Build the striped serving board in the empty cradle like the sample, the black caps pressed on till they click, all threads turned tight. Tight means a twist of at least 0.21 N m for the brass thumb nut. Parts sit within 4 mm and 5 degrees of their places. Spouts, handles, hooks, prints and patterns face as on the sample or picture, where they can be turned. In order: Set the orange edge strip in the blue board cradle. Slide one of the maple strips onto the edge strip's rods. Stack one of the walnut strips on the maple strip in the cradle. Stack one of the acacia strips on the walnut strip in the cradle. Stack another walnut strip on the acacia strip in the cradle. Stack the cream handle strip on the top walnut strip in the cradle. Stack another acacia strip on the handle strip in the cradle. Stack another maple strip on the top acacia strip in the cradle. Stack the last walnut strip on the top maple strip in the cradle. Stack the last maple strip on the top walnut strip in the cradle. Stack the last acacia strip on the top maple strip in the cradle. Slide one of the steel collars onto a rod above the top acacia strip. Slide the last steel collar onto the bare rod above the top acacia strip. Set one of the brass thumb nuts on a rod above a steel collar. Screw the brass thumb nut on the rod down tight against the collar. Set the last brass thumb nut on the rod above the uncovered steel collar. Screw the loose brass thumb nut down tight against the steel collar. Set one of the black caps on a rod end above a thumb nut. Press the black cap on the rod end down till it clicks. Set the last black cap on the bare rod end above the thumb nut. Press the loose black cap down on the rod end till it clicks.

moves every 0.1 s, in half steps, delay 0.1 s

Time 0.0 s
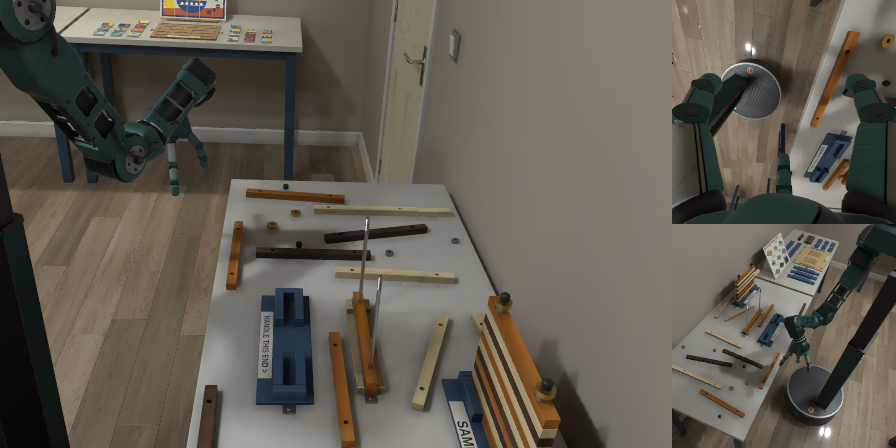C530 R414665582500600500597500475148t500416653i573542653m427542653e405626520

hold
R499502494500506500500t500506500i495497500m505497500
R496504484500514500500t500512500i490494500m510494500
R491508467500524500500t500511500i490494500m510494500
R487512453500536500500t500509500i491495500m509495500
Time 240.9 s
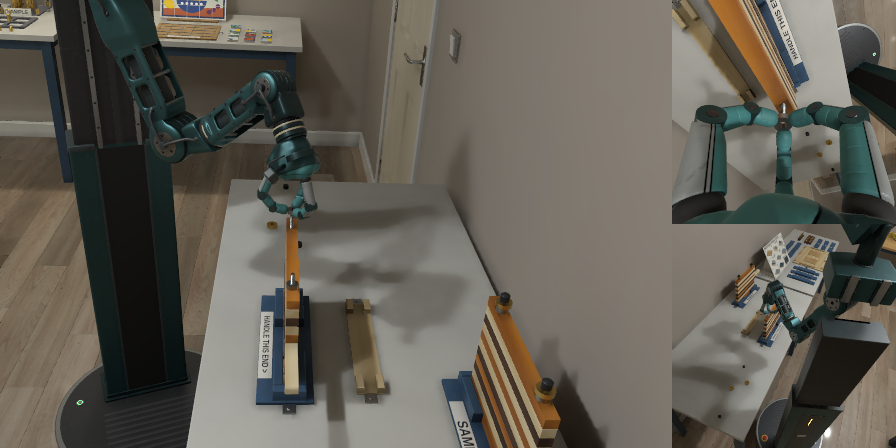C530 R485656526500600500439500579015t500483636i513508636m486508636e423634561

R500510500i495495496m505495496
R500510500i495495496m505495496
R500510500i495495496m505495496
R500510500i495495496m505495496
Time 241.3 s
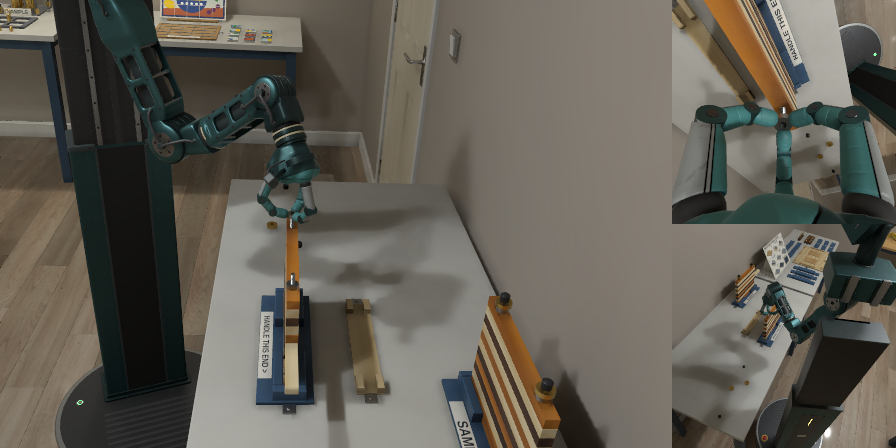C530 R485658526500600500439500579015t500483636i513508636m486508636e422634562

R500510500i495495496m505495496
R500510500i495495496m505495496
R498510500i495495496m504495496
R500510500i496495496m504495496
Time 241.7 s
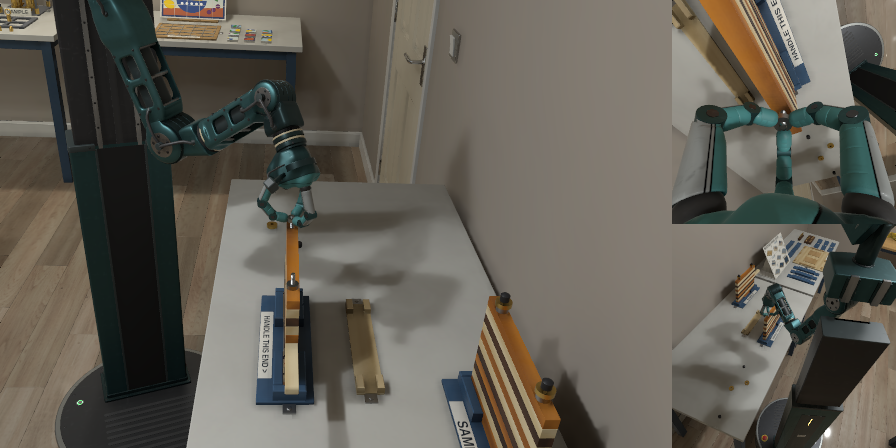C530 R485660526500600500439500580015t500483636i513508636m486508636e421635562

R500510500i496495496m504495496
R500510500i496495496m504495496
R500510500i496495496m504495496
R500510500i496495496m504495496
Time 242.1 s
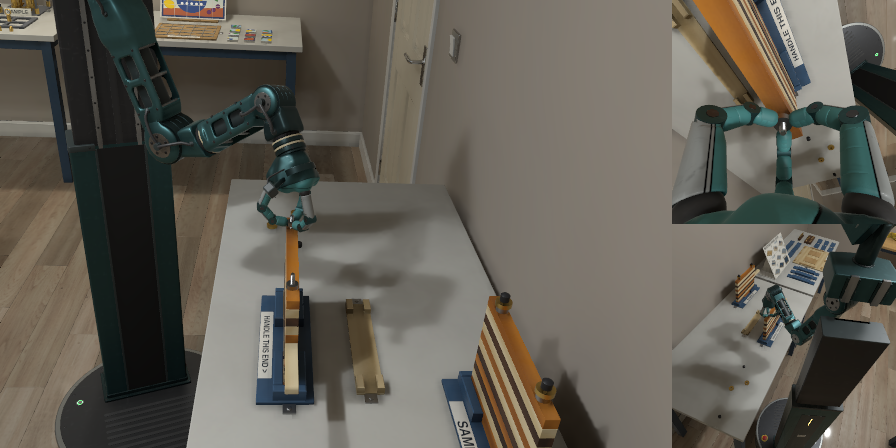C530 R485663526500600500439500579015t500483636i513508636m486508636e420635563

R500508500i496495496m504495496
Ri496495497m504495497
Ri496495497m504495497
Ri496495497m504495497
Ri496495497m504495497
Rt500502499i498497498m502497498
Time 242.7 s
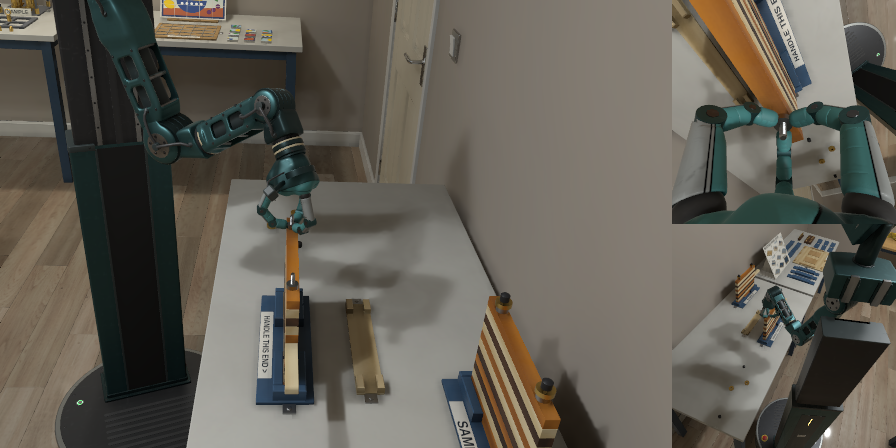C530 R485664526500600500439500579015t500483635i514508635m486508635e419636563

Rt500499500i499500500m500500501
Ri501500500m499501500
Rt500498500i502501500m498501500
Rt500498500i502501500m498501500
Rt500496500i503502500m497502500
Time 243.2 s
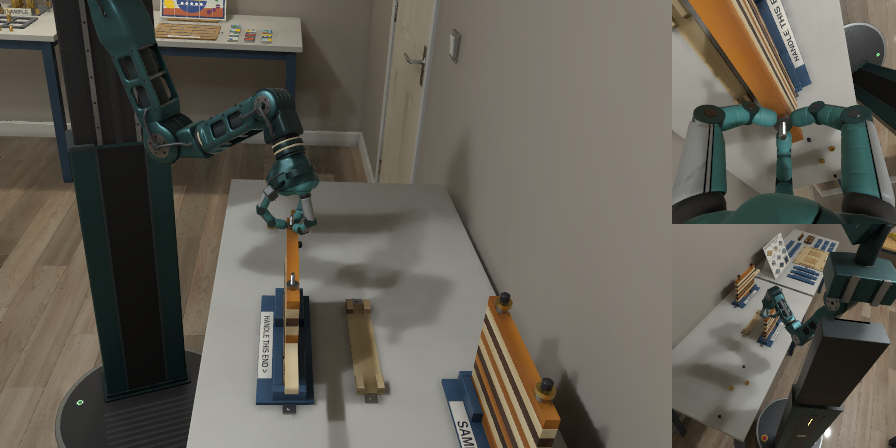C530 R485664526500600500439500579019t500482635i515509636m485509635e419636563

Rt500489501i508505500m490506501
Rt500486502i509505500m488507501
Rt500487503m488507502
Rt500491502m491505501
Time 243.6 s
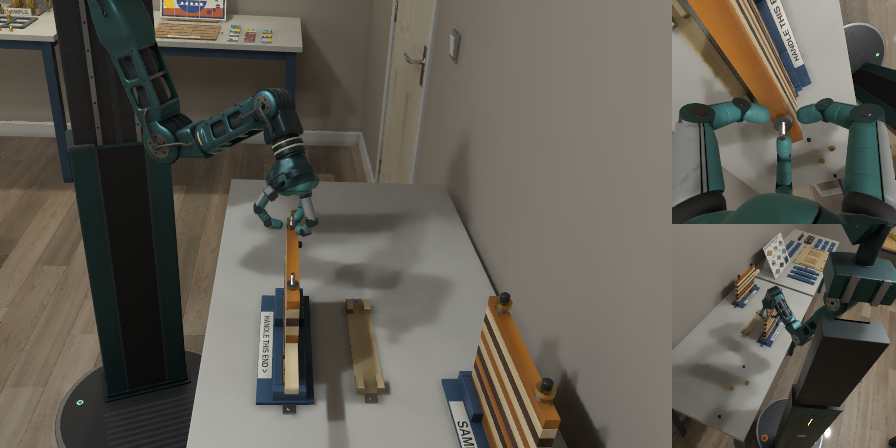C530 R485664526500600500439500579038t500471635i523513636m476514635e419636563

R500492500t500497503i499499500m501499500
R500478498t500504500i493496497m509495497
R502460498t500511497i488493493m516491493
R502444502t500512495i487493492m515491492
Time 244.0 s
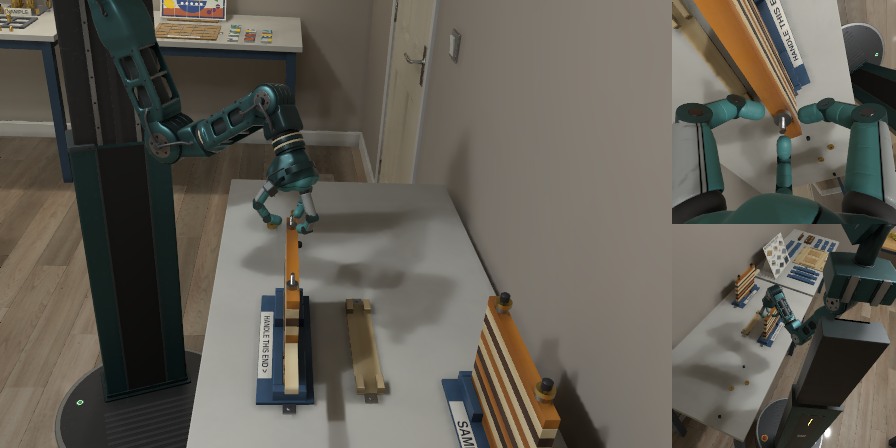C530 R484661526500600500439500580037t500470637i521512634m477513634e420635562

R501448514500496500500t500499500i506504503m495503503
R501462528500492500500t500495502
R501484548500484500500
R501504568500476500500
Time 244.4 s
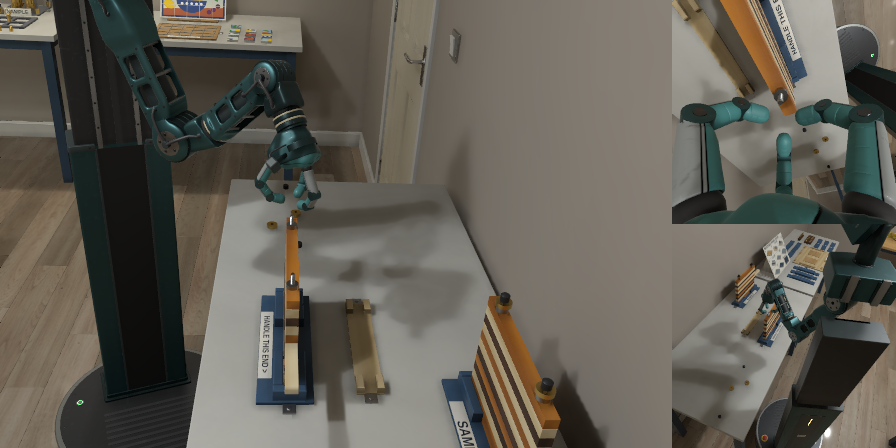C530 R485651532501600500434501575038t500472636i523513636m477513636e424634563

R493522587500470500500i502501501
R486536600500468500500
R480546605502468500500
R477552605502468500500
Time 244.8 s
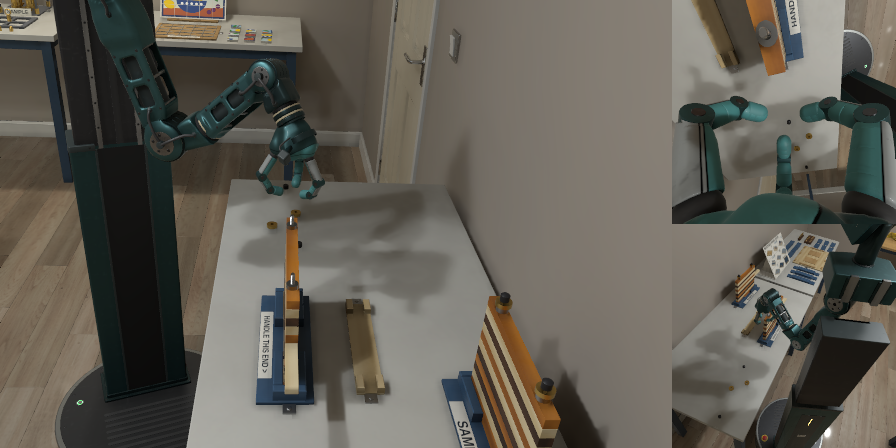C530 R483658553500600500418501558041t500471636i525514636m475514636e414638571

R476556603502468500500
R476558601502468500500
R476558599502470500500
R478558599502470500500
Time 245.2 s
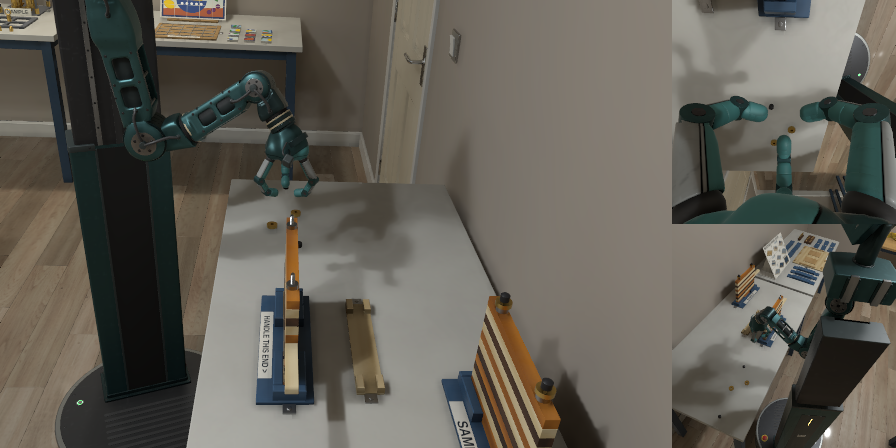C530 R478669573500600500408500539041t500471636i525514636m475514636e404640575

R476562601502470500500
R476564599502470500500
R478564597502470500500
R478564597502470500500
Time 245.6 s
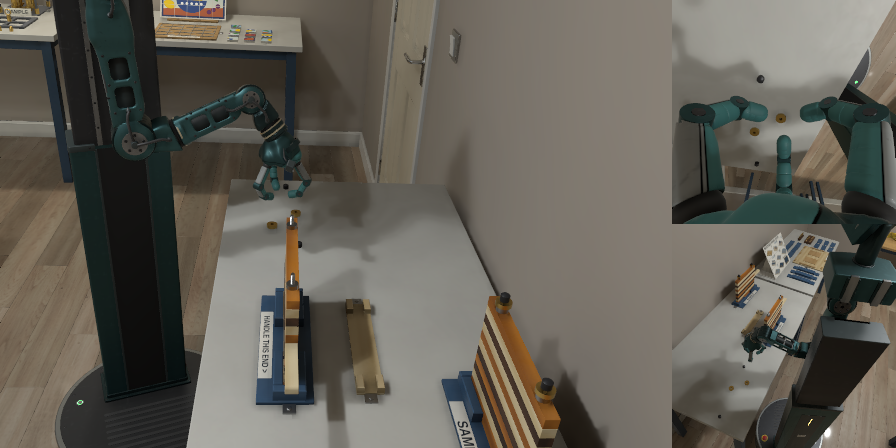C530 R473683595500600500401500516041t500471636i525514636m475514636e396641576

R479566589502474500500
R482566578502478500500
R488562558502482500500
R494558537502488500500
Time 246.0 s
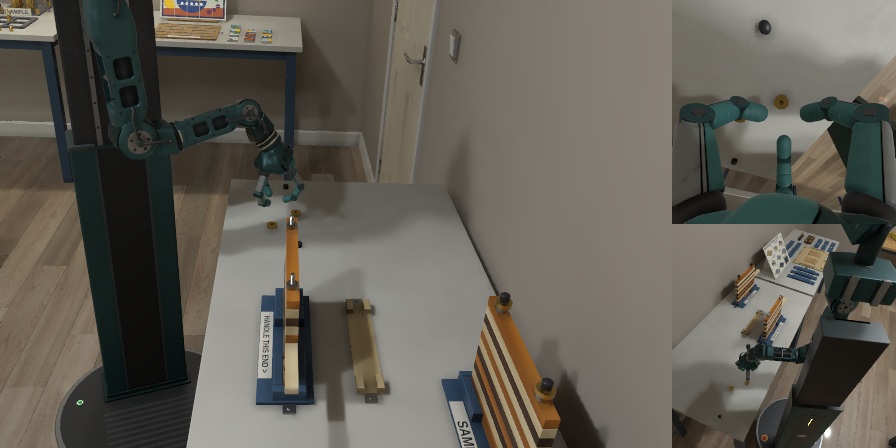C530 R468699615500600500400500496041t500471636i525514636m475514636e396641577

R498546518
R499532506
R500518500
R500508498
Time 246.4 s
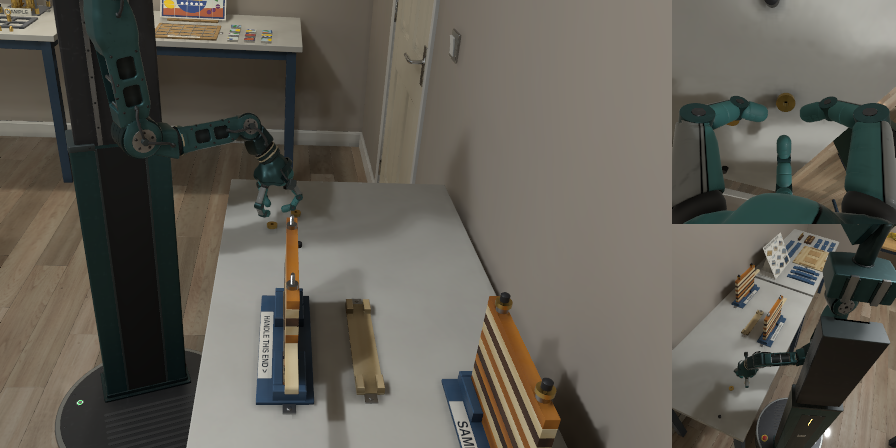C530 R468707617500600500400500494041t500471636i525514636m475514636e397641578

hold
hold
R500502500
R498518498
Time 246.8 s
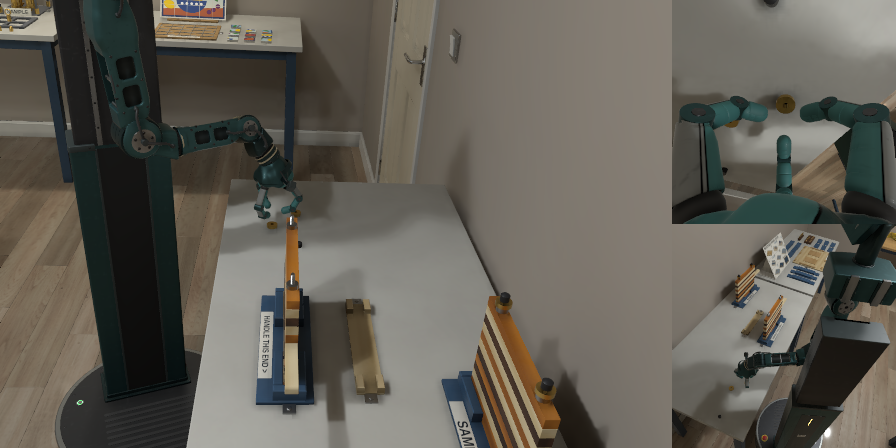C530 R468707617500600501400500494041t500471636i525514636m475514636e397641578

R498534498500498500500
R498540498
R500538498
R500532500
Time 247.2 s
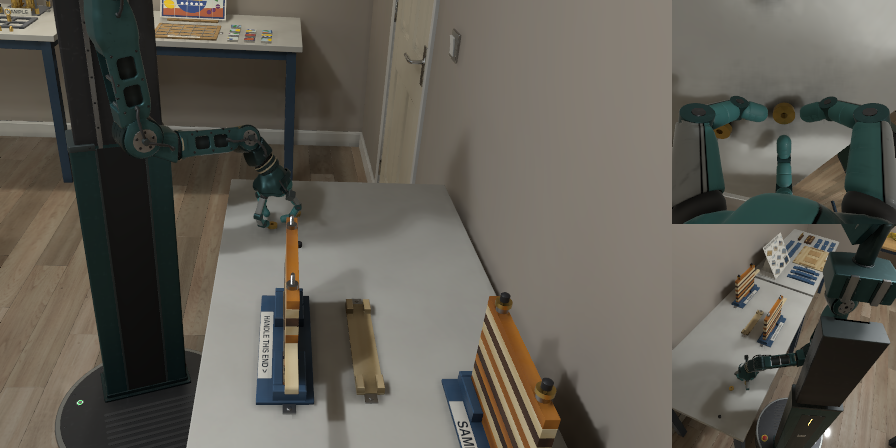C530 R468716617500600500400500493041t500471636i525514636m475514636e398641579

R500522500
R500510500
hold
R498502500
hold
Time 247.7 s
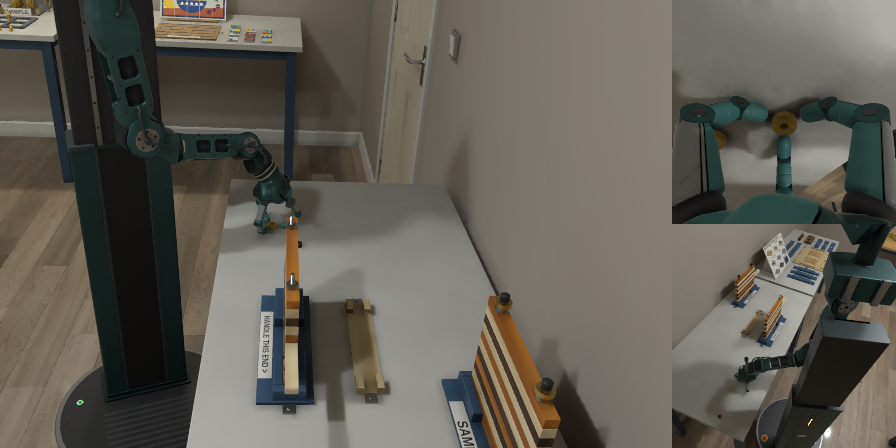C530 R468718617500600500400500493041t500471636i525514636m475514636e398641579

Rt500504500i498499500m502499500
Rt500506500i496498500m504498500
hold
Rt500503500i496498500m504498500
Rt500502500i496498500m504498500
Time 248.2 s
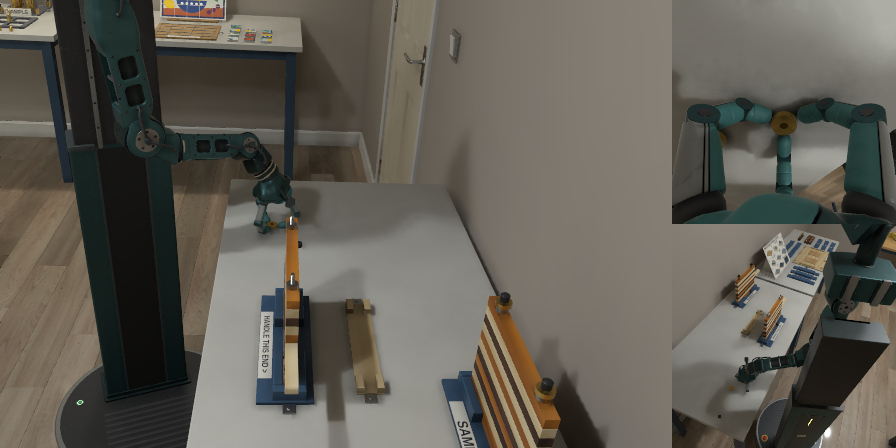C530 R468718617500600500400500493032t500477636i521512636m479512636e398641579

Rt500502501i496498501m504498501
Rt500503501i496498501m504498501
Rt500503500i496498500m504498500
Rt500499500i501500500m502499500
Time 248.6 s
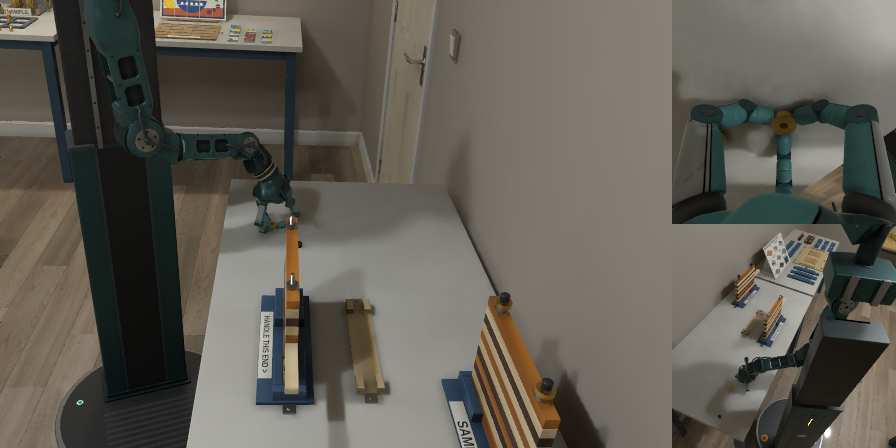C530 R468718617500600501400500493025t500479637i518510637m482510637e398641579

Rt500501498i497499498m503498498
Rt500503498i495497497m505497497
Rt500505497i493496496m507496496
R500498498
R500486500
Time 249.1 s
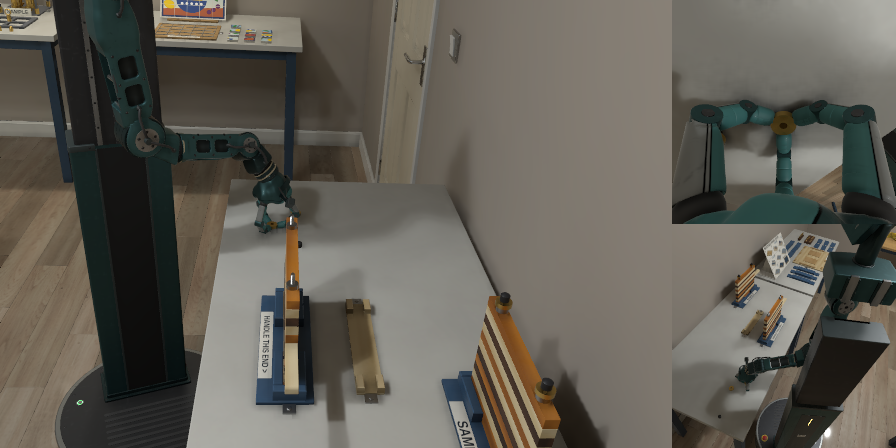C530 R467718617500600501400500493022t500480636i517510636m484509636e398641579

R502472500
R501458494500502500500
R500450484500506500500
R500452464500510500500
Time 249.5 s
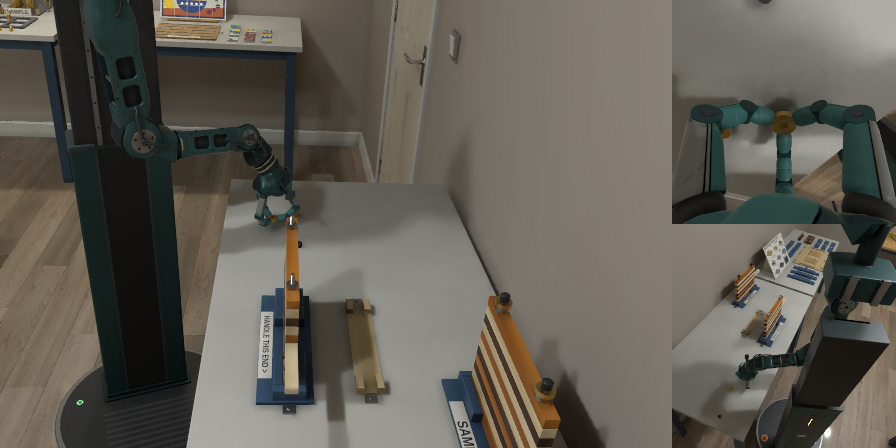C530 R468710615500600501400500495022t500480636i517510636m484509636e396641577

R500458444498514500500
R501464430498520500500
R502468423500522500500
R501474432500518500500
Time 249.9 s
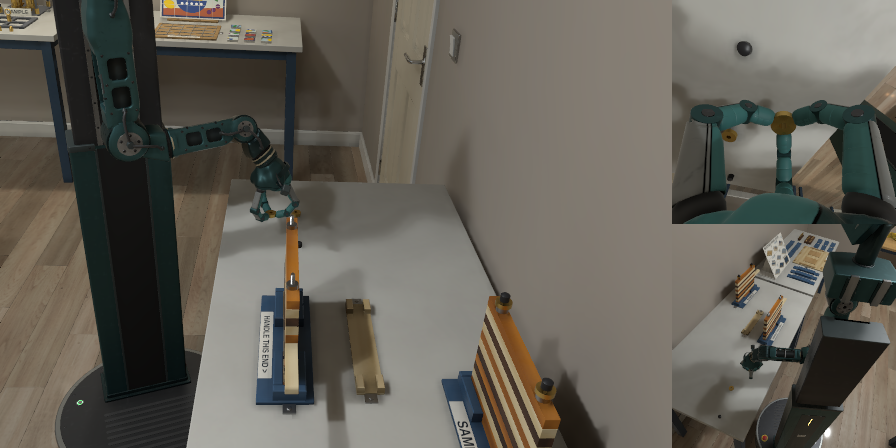C530 R468702600500600500400500509022t500480636i517510636m484509636e390641574

R500480446498514500500
R500486462498510500500
R502492478500506500500
R501496488500504500500
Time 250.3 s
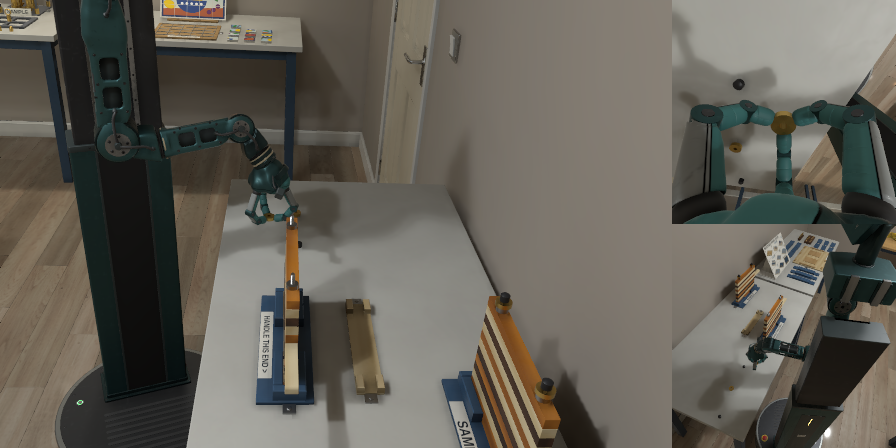C530 R468698591500600501401500517022t500480636i517510636m484509636e387641573

hold
R500500500498500500500
hold
hold
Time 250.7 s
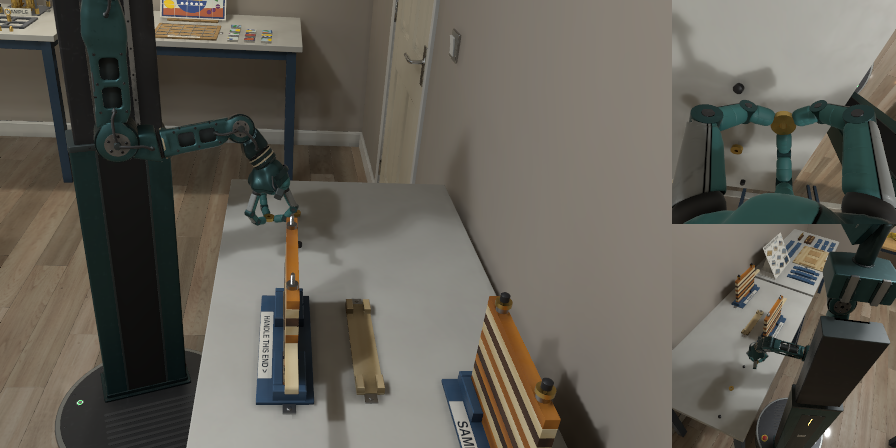C530 R468698591500600500402500517022t500480636i517510636m484509636e387641573

B500500499
B499500489
B497500472
Ri495495496m505496496 B496500459
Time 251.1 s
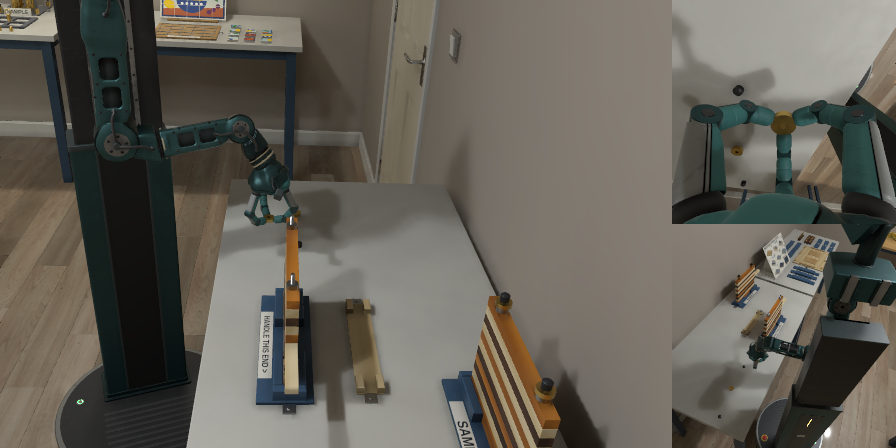C530 R468698589500600500402500519022t500480636i517510636m484509636e387641573

Ri495495496m505496496 B496500459
Ri495495496m505496496 B497500472
Ri495495497m505496497
Ri495495497m505496497
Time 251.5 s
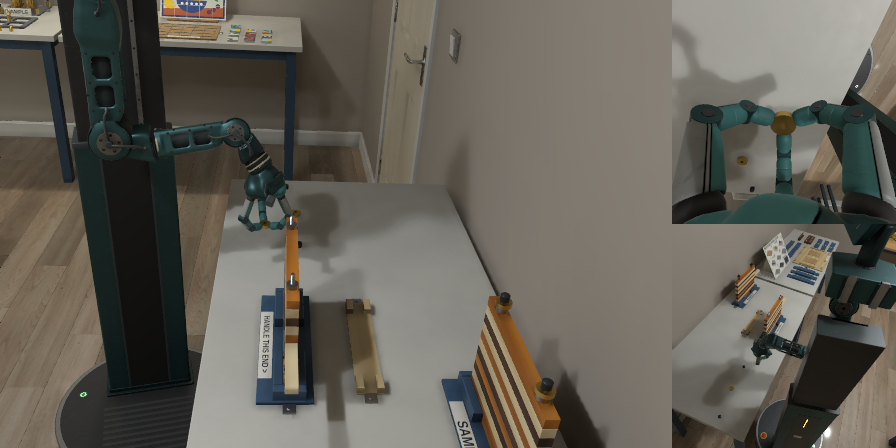C530 R466698582500600500404500529022t500480636i517510635m484509636e385641574

Ri495495497m505496497
Ri495495496m505496496
Rt500503498i495495496m505496496
Ri495495496m505496496
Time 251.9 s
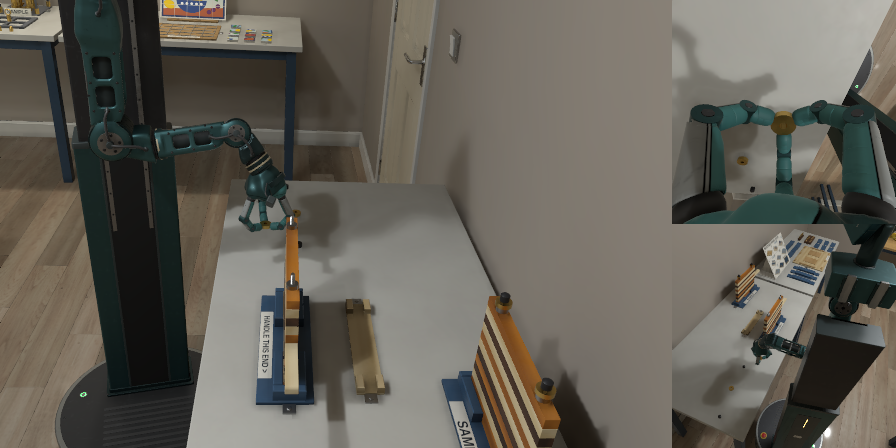C530 R466698582500600500404500529022t500480636i517510635m484509636e385641574

Ri495495497m505496497
Ri495495497m505496497
Ri495495497m505496497
Ri495495497m505496497
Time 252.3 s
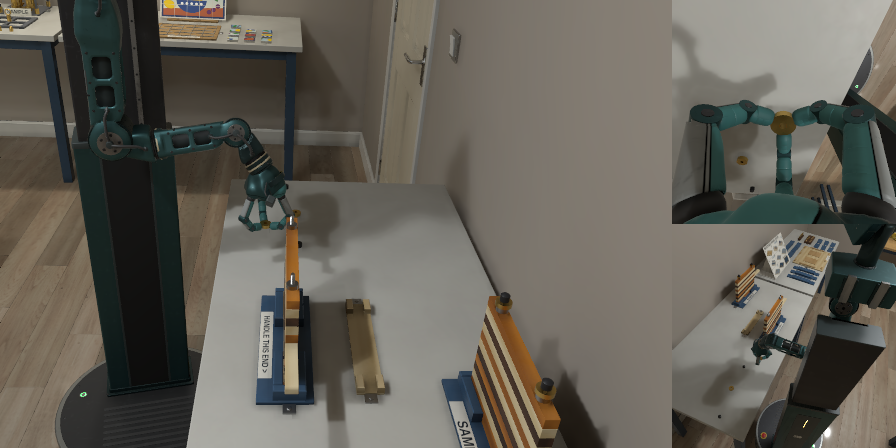C530 R466698583500600500404500529022t500479635i517510636m484509635e385641574

R500494496i495495497m505496497
R499482486500502500500i495495497m505496497
R499466470500504500500i495495497m505496497
R501448450498506500500i495495496
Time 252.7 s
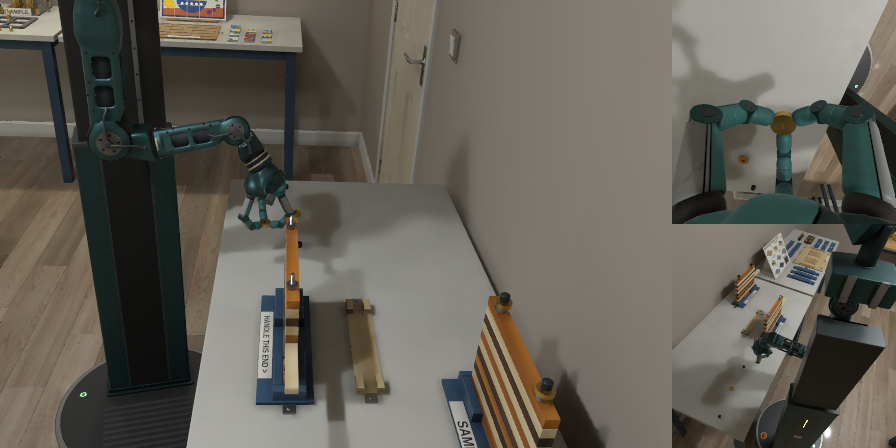C530 R466695580500600500405500530022t500479635i516510636m484509636e384641575

R501432434498508498500i495495496
R500418424496512496500i495495496m505496496
R499412416496516496500i495495497m505496497
R501412409494520497500i495495497m505496497
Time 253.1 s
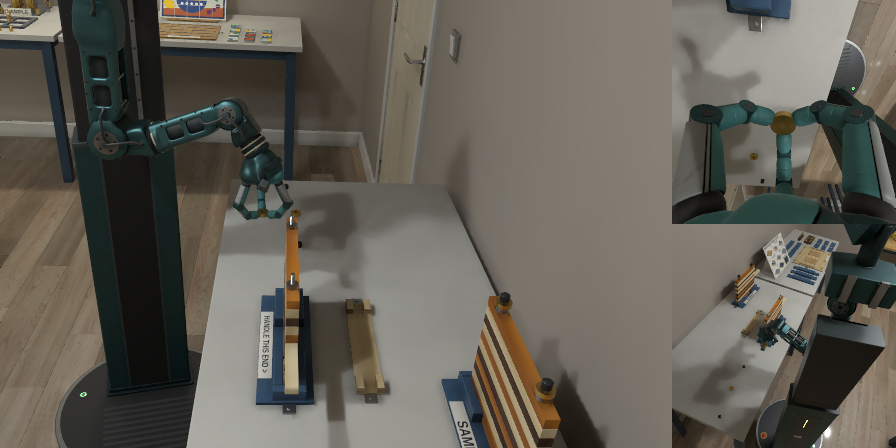C530 R466677563503600498408503539022t500479636i516509635m484509636e386641576

R504416405494524497500i495495497m505496497
R508424399498530496500t500504498i495495496m505496497
R513436392500536498500i495494496m505496497
R518444386502538498500i495494496m505496497
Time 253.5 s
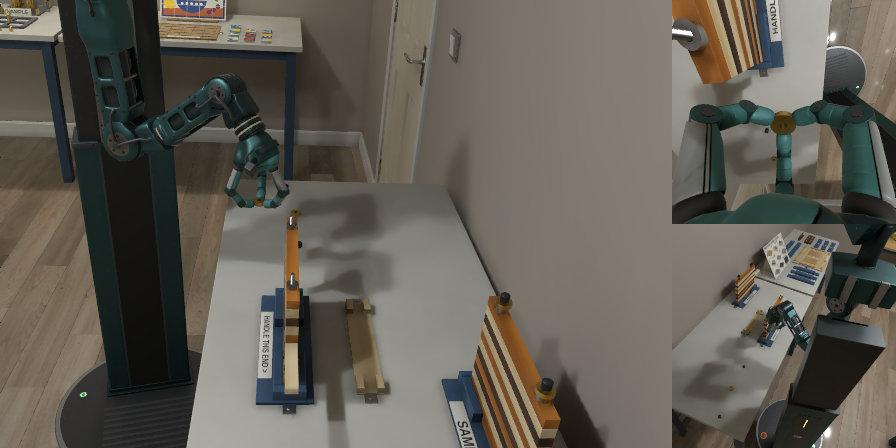C530 R467662544505600495417507555022t500479635i516509636m484509636e394641574

R524452383504536500500i495494496m505496496
R530458382504532502500i495494496m505496496
R536462384504528504500i495494496m504496496
R540466383502522504500i495494496m504496497
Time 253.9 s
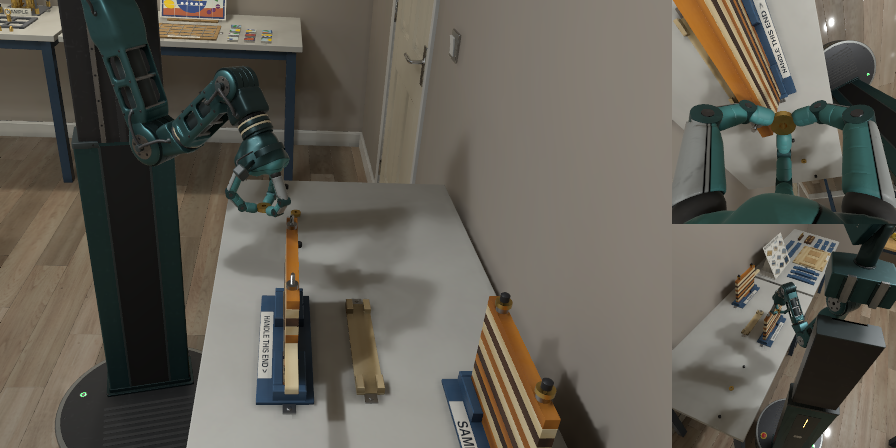C530 R472652518504600498434504575022t500479636i516509636m484509635e412637562

R543472385502516504500i495494496m504496497
R545474387500512504500i495494496m504496497
R543480393500510502500i495494496m504496497
R540488403500510500500i495494496m504496497
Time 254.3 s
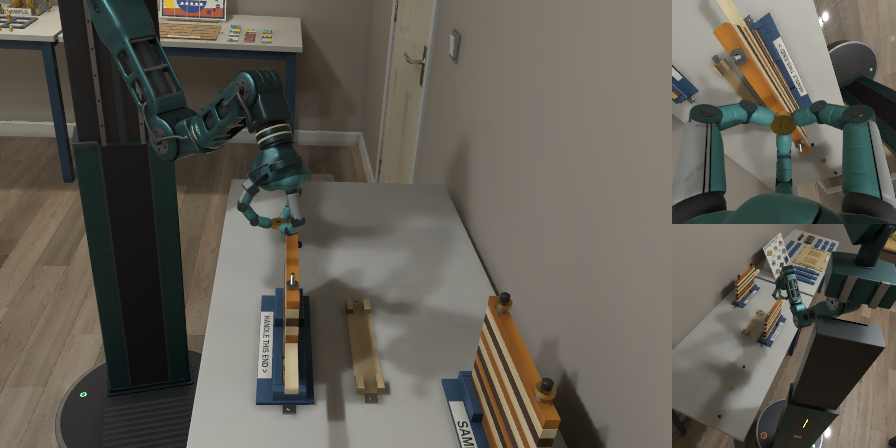C530 R481646492500600500443500582022t500479636i516509635m484509635e427625544

R532500422498508500500i495494496m504496497
R524516443498506498500i495494496m504496497
R517528466i496494496m504496497
R509530487i496494496m504496497
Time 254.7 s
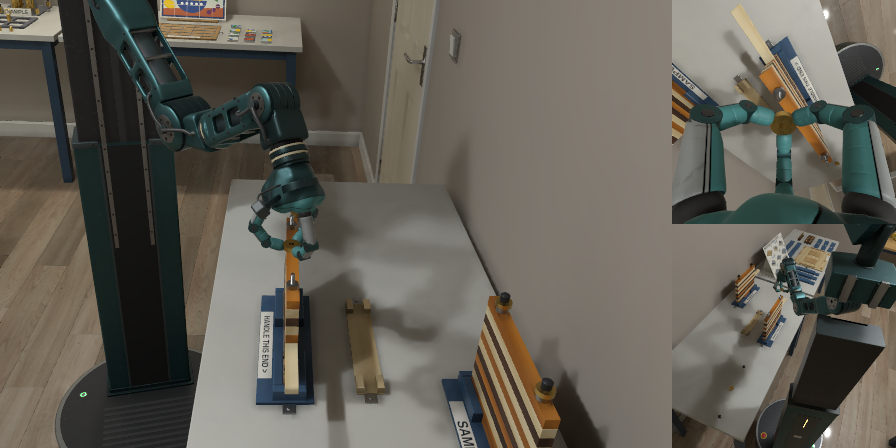C530 R488648476500600501448499586022t500479636i516509635m484509635e434614533

R504524498i496494497m504496498
R500514502498500500500i496494497m504496498
Ri496494497m504496498
Ri496494496m504495497
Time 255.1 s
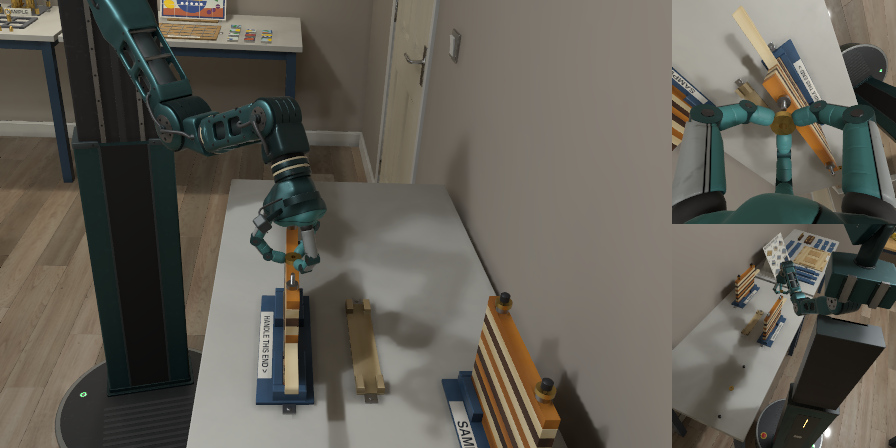C530 R488651475500600500448500586022t500479635i516509635m484509636e434615533

Ri496494496m504495497
Ri496494496m504495497
R500506500i496494497m504495497
R498510500i496494497m504495497
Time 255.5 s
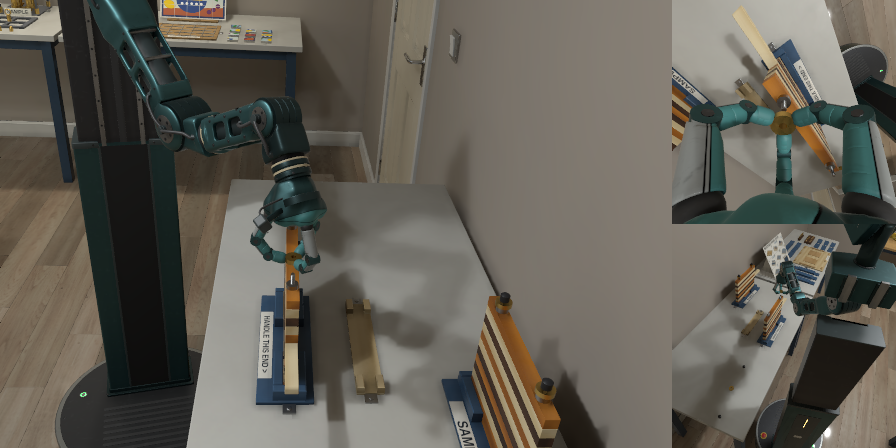C530 R488652476500600500448500586022t500479636i516509635m484509636e433615533

R498512500i496494497m504495497
R498510500i496494497m504495497
R498510502i496494497m504495497
R500510502i496494497m504495497
